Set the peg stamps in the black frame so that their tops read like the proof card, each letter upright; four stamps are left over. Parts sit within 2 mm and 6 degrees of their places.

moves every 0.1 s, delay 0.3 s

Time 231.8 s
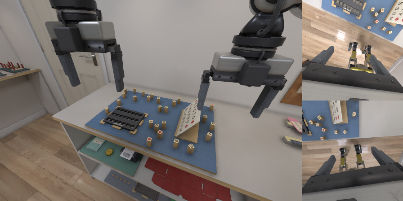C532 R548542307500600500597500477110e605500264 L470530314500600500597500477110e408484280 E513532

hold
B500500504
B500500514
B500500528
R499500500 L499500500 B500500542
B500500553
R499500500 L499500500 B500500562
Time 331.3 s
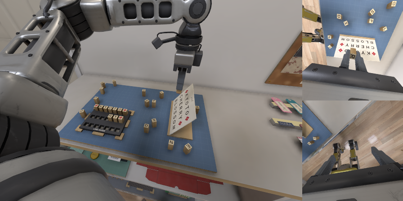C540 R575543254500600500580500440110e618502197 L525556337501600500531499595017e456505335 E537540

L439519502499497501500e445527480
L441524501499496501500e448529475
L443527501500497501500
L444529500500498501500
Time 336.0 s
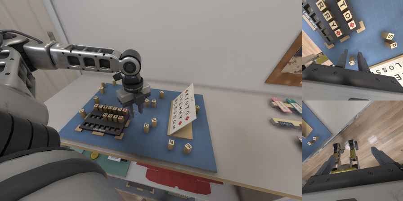C540 R575543254500600500580500440110e618501197 L491587333499600500584501554030e417524325 E537540

L514508498500508500500
L505506500500503499500
hold
hold
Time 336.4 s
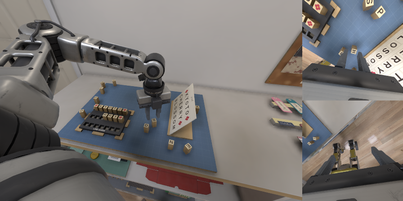C540 R575543254500600500580500440110e618501197 L505589331499600500596501528030e434519334 E537540

L500500500
hold
hold
L500506500
L500512500
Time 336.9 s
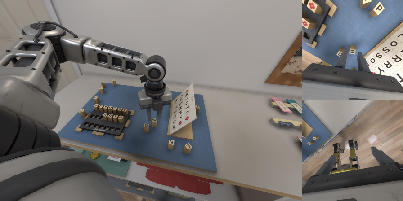C540 R575543254500600500580500440110e618502197 L506591331500600500597500525030e436520334 E537540

L500514500e504500501
L500513500e504500501
L500509500e501502501
L500505500500500500470e501503501
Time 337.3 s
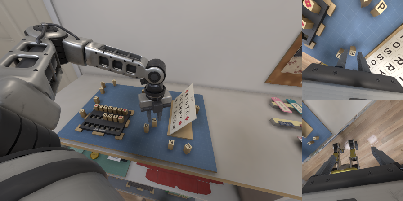C540 R575543253500600500580500440110e618501197 L506594331500600500597500525030e436521334 E537540

L500502500
hold
hold
L500499500
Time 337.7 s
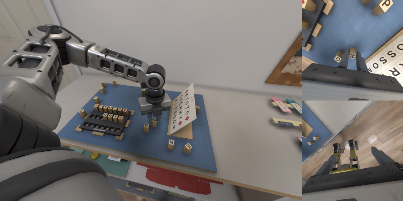C540 R575543254500600500580500440110e618502197 L506597331500600500597500525022e437521335 E537540

L500493500
L500485500
L500476500
L499472500
L494477500500505500500
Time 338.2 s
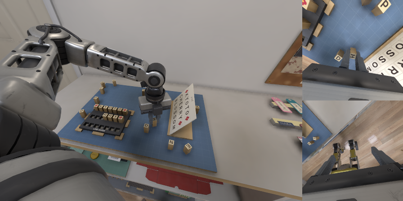C540 R575543253500600500580500440110e618502197 L506595331500600500597500525017e437521335 E537540

L488486501500511500500
L480494504500518500500
L471498505500525501500
L464499506500532500500
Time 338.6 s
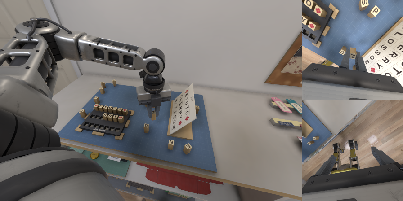C540 R575543254500600500580500440110e618502197 L504585331500600500598500520017e434518333 E537540

L460500506500537500500
L458500506500538501500
L458500507500538501500
L459500507500539501500
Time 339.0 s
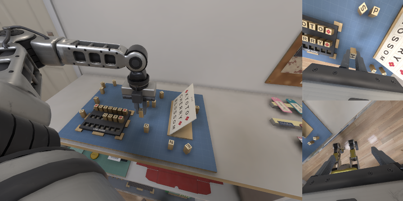C540 R575543254500600500580500440110e618502197 L491584333501600500598499479017e421522328 E537540

L458501506500539500500
L458500506500538500500
L458500506500538501500e479520468
L458500507501539501500e483521469
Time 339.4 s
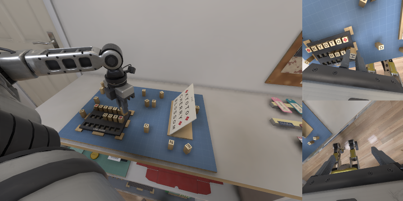C540 R575543253500600500580500440110e618502197 L472584336500600500570500428017e405529315 E537540

L459500507500538500500e486519470
L464500506500534501500
L470501505501529501500
L479505503500520501500
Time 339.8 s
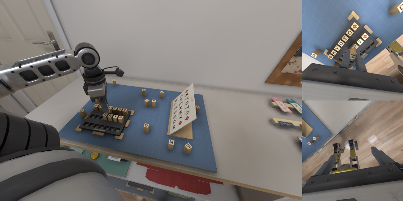C540 R575543253500600500580500440110e618502197 L454584339500600500519500402017e395538300 E537540

L487510502500512500500
L494516501500506500500
L498520500
L500516500
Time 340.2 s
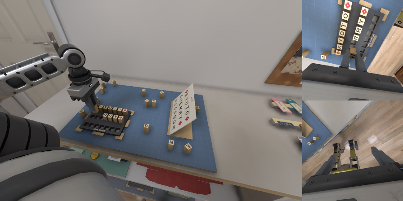C540 R575543254500600500580500440110e618502197 L442586341500600500482500402017e392543291 E537540

L501508500
L500503500
L500501500
hold
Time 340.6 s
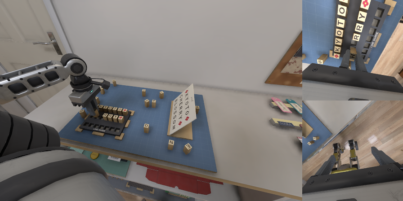C540 R575543253500600500580500440110e618502197 L441593341500600500479500402017e391542289 E537540

hold
L500501501500501500500
L500502501
L500505500e500504499
L500508500
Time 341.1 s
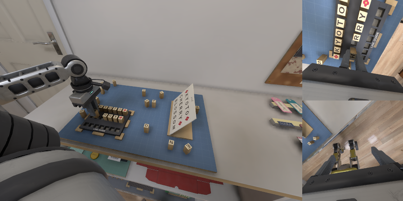C540 R575543254500600500580500440110e618502197 L441593341500600500479500402017e391542289 E537540

L500509500
L500509500
L500506500
hold
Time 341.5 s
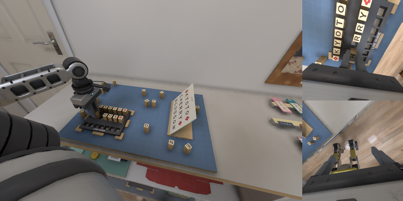C540 R575543254500600500580500440110e618502197 L441595341500600500478500402017e391543289 E537540

hold
L500501500500500500513
hold
hold
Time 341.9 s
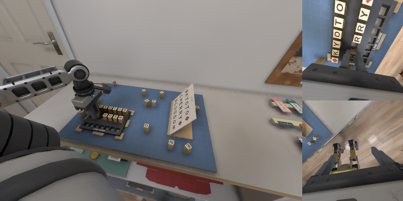C540 R575543254500600500580500440110e618502197 L441598341500600500478500402017e391543289 E537540

hold
L500497500
L500492500
L500486500
L500480500
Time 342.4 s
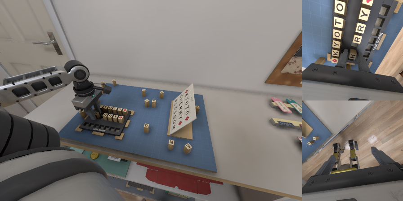C540 R575543254500600500580500440110e618502197 L441598341500600500478500402030e391543289 E537540

L499480504
L498485511500499500500
L496491521500497500500
L494496533500495500500e508493521
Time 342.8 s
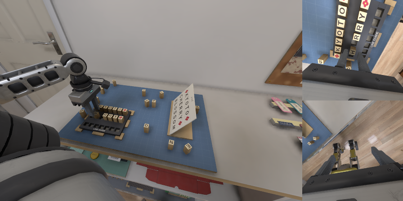C540 R575543254500600500580500440110e618502197 L441591341500600500478500402030e391542289 E537540

L492499544500494500500e511492526
L491501551500493500500
L490501554500493500500
L489501556501494500500
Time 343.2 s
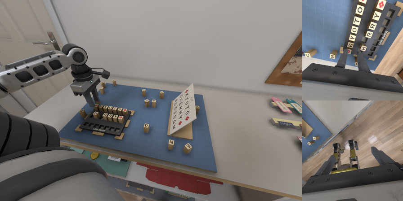C540 R575543254500600500580500440110e618502197 L439587353500600500484500401030e393540295 E537540

L490500553501495500500
L491500545501497501500
L493503535501498501500
L495508523
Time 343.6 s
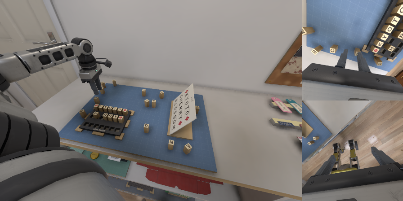C540 R575543254500600500580500440110e618502197 L435588374501600499493499400030e401533310 E537540

L497510513
L499507505
hold
hold
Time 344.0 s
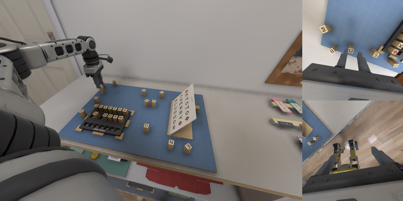C540 R575543253500600500580500440110e618502197 L432589390500600500496500400030e411527320 E537540

hold
L500506501500501500500
L500512501
L499515500
L500514500
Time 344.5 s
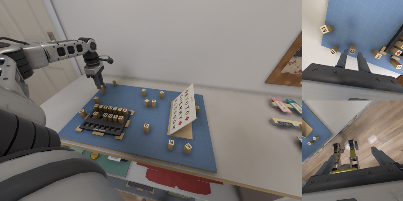C540 R575543254500600500580500440110e618502197 L432591390500600500496500400030e412527321 E537540

L500510500
L500505500
hold
hold
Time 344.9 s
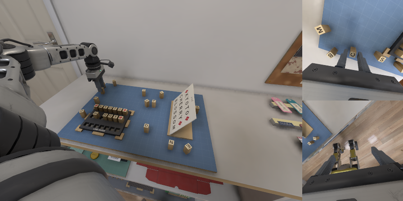C540 R575543254500600500580500440110e618502197 L431596391500600500495500400030e413528322 E537540

L500500500500500500470
hold
hold
hold
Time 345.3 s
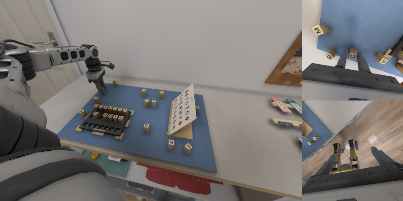C540 R575543254500600500580500440110e618502197 L431598391500600500495500400030e413528322 E537540

L500499500
L500492500
L500484500
L500476500
L500472498
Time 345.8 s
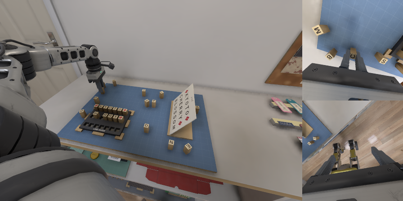C540 R575543254500600500580500440110e618502197 L431598391500600500495500400017e413528322 E537540

L500477492500501500500
L501486485500502500500
L502494474500503500500
L503498463500505500500
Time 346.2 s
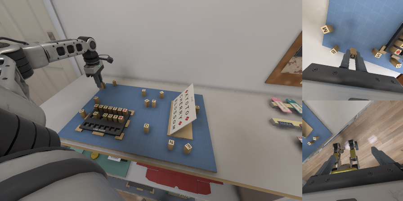C540 R575543254500600500580500440110e618502197 L431590391500600500495500400017e412527321 E537540

L503500453499507500500
L504500448499507500500e476522465
L505500446499506499500e479525464
L505500446499505499500e483524464
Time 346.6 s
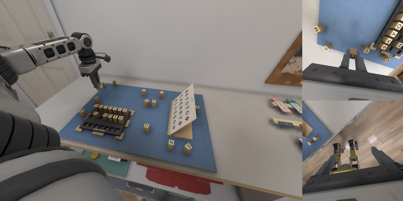C540 R575543254500600500580500440110e618502197 L432584379500600501490501400017e403531313 E537540

L503500451499504500500
L503501460
L502506472499501500500e493501481
L501511482
